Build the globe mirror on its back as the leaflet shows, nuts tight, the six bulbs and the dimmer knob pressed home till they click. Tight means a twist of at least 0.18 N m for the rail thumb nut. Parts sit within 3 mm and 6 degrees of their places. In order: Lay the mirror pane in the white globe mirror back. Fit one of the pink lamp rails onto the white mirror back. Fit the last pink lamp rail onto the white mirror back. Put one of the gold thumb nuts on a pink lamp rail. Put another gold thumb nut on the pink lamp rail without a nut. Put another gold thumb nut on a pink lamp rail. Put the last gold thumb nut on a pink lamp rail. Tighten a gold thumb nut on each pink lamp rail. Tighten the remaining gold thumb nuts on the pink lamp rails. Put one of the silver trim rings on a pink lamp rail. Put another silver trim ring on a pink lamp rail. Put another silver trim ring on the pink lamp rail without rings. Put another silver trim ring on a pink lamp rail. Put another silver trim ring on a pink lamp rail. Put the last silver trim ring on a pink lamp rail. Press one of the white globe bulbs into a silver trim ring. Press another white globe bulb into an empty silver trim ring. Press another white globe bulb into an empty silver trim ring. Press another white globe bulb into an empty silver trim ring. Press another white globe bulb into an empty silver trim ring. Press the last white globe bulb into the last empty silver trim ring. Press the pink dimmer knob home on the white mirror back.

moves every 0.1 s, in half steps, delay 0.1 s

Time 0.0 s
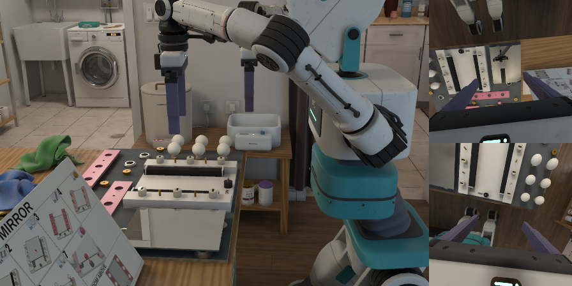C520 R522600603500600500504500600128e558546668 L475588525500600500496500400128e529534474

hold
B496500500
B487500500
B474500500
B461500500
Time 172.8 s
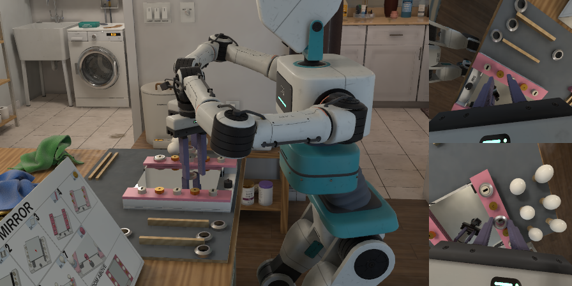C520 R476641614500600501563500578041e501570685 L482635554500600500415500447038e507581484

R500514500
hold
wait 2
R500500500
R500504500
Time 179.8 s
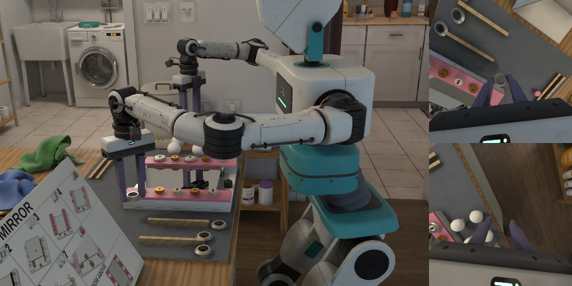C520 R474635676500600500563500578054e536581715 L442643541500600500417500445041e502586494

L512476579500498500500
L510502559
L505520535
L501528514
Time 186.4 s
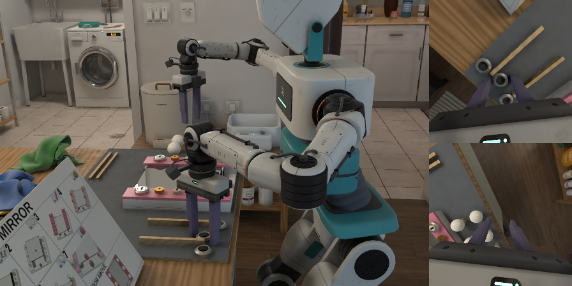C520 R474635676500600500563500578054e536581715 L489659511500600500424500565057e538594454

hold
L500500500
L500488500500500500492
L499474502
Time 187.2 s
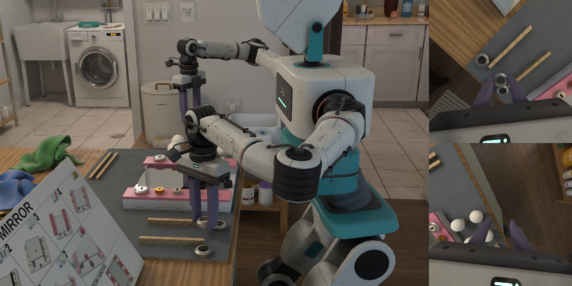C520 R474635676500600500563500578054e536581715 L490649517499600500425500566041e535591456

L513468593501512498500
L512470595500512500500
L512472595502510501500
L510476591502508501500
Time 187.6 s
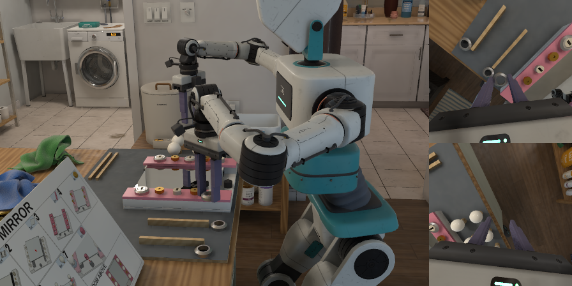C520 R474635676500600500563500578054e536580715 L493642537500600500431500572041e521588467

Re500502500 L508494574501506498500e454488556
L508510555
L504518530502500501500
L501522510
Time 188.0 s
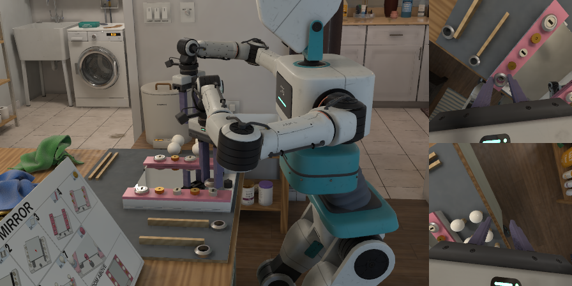C520 R474635676500600500563500578054e536580715 L494641552500600500433500574041e510586479

L502518501
L500510500
hold
hold
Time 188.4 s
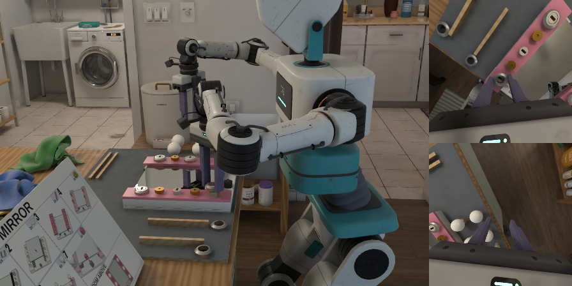C520 R474635676500600500563500578054e536580715 L494644553500600500433500574041e509588480

hold
L500502500
L500504500
L500506500
L498508499
L498510499
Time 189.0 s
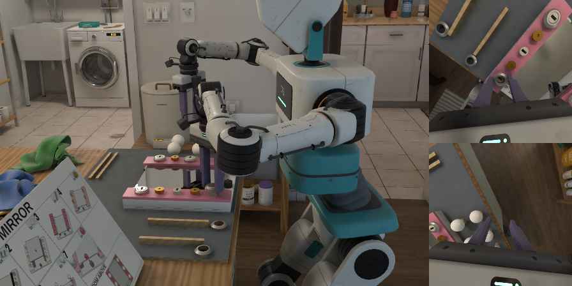C520 R474635676500600500563500578054e536580715 L494645553500600500433500574041e509588480

L500510500
L500508500
L500508500
L500510500
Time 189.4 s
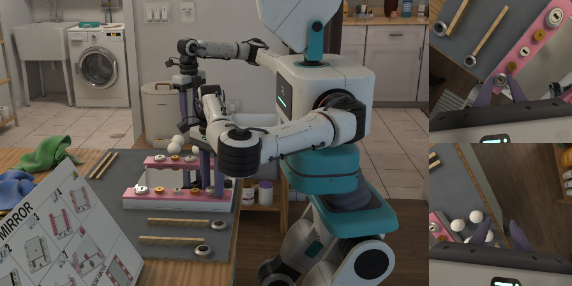C520 R474635676500600500563500578054e536580715 L494647553500600500433500574041e510590479

L500510500
L500508500
hold
hold
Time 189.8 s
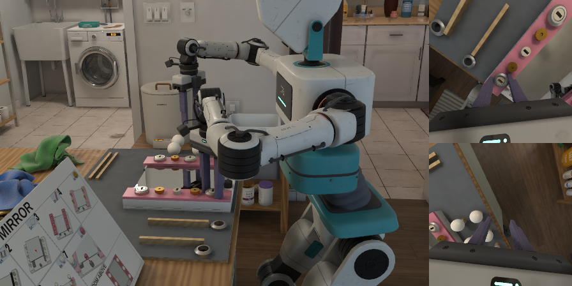C520 R474635676500600500563500578054e536580715 L494649553500600500433500574041e510591479

L500502500500500500513
hold
hold
hold
hold
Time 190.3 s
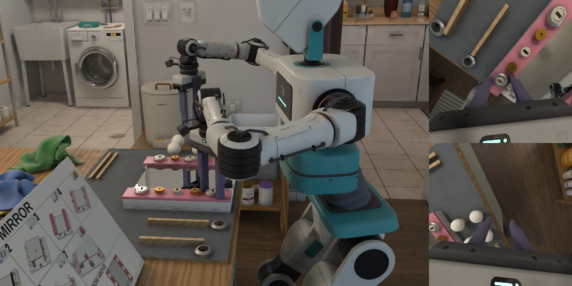C520 R474635676500600500563500578054e536580715 L494649553500600500433500574054e510591479

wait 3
L503486499
L503472495500500500503
L503464479500502500500
L506466453500506500500
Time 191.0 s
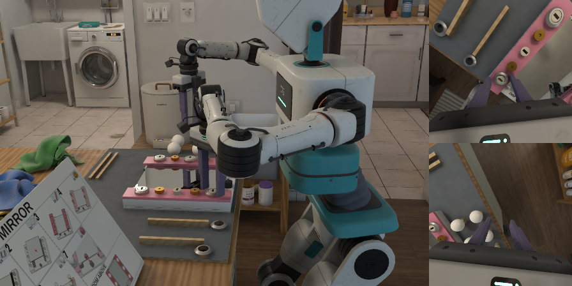C520 R474635676500600500563500578054e536580715 L494646552500600500433500574054e510589479

L510478423500514500500
L514494404500518500500
L513512406500514500500
L511526421498508499500
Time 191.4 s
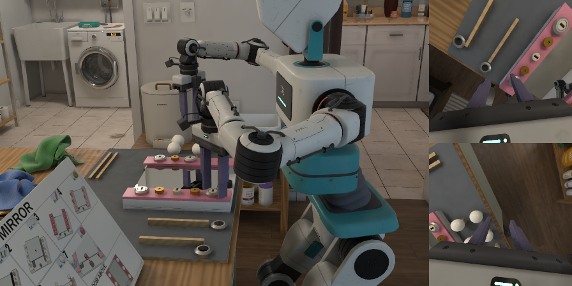C520 R474635676500600500563500578054e536580715 L497641537499600501440499580057e521588467

L506532453498504499500
L503530483
L500522496
L498512499
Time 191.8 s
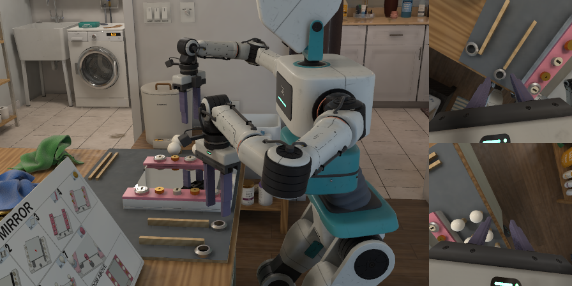C520 R474635676500600500563500578054e536580715 L498647526500600501443499582057e531591458

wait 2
L500500500
hold
L500502500
L502514501
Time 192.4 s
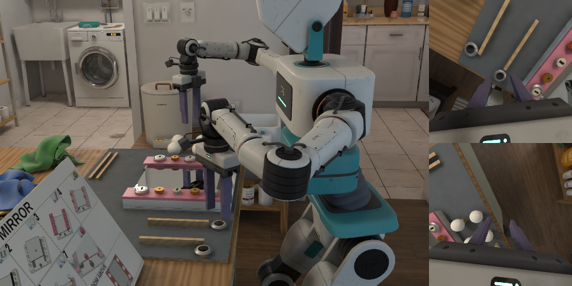C520 R474635676500600500563500578054e536580715 L498649526500600500443500582057e531592458

L503526499
L501536498e507508495
L501542498e506510497
L503532499
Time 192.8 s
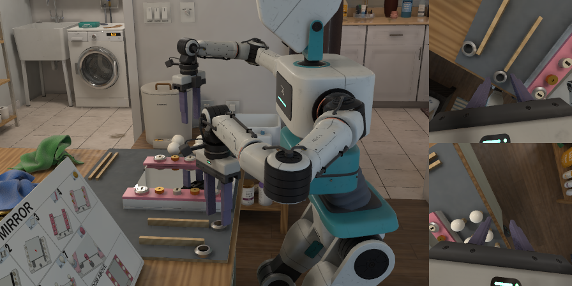C520 R474635676500600500563500578054e536580715 L498654525500600500443500582057e532593458

L502518501
hold
L500502500
L500500500500500500479
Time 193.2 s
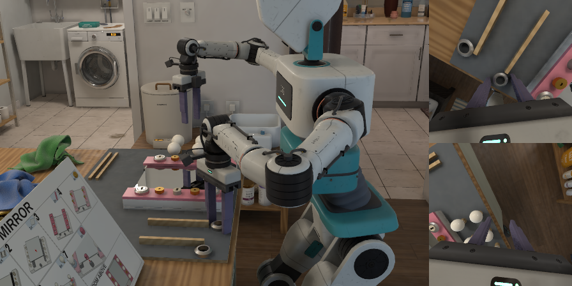C520 R474635676500600500563500578054e536580715 L499659525500600500443500582057e532595458

hold
hold
hold
hold
hold
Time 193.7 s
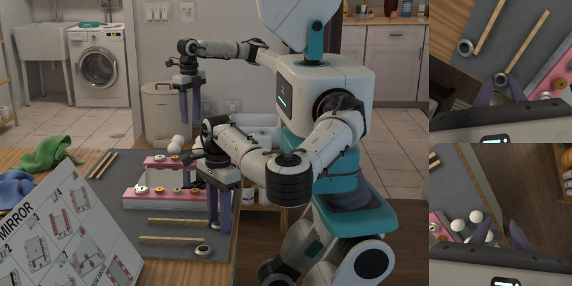C520 R474635676500600500563500578054e536580715 L499659525500600500443500582041e532595458

L500498500500500500492
L500486500
L500468500
L499444502
L499428509
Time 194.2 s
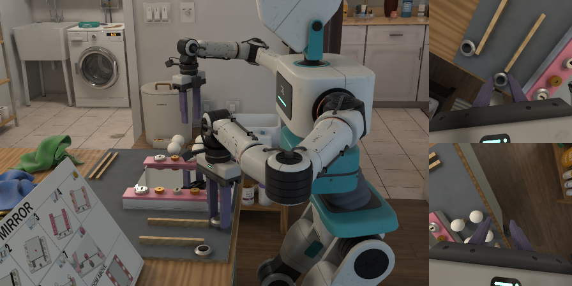C520 R474635676500600500563500578054e536580715 L499654525500600500443500582041e532594458

L501432531
L500448556
Re500502500 L501470582e431478560
L503488599e424480576
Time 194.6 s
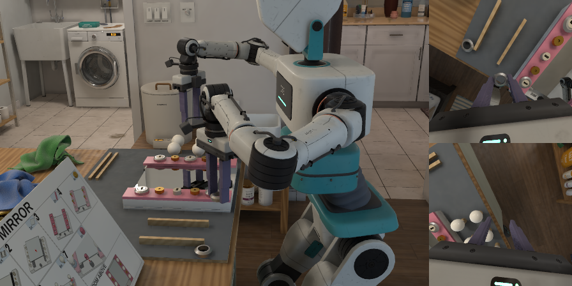C520 R474635676500600500563500578054e536580715 L499641534500600500443500582041e525588463

L503496603
L503498603
L502498605
L502498605
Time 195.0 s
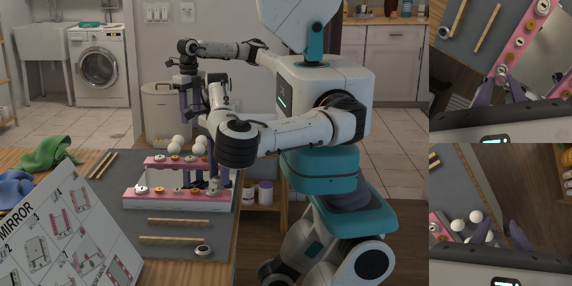C520 R474635676500600500563500578054e536581715 L499640557500600499443500582041e508585481

L502498605
L503498603
L505498604
L504498606e484484599
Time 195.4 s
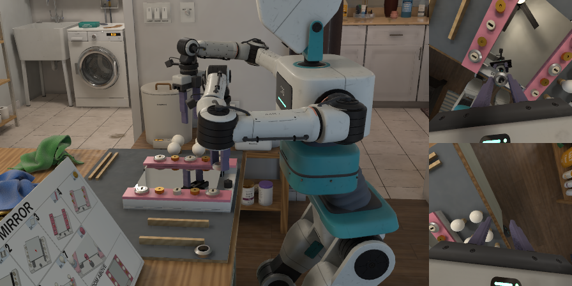C520 R474635676500600500563500578054e536581715 L500639580500600499443501582041e499584504

L502498605
L502498600
L503504592
L502512577
